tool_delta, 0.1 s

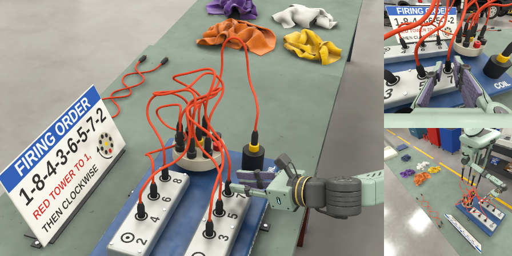R 114 790 925, -76 34 55, 58 -2 82, 24. Base. Camera 911, 0 57 82, 100 0 0

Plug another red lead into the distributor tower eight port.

R504507474498496499504 B500500500
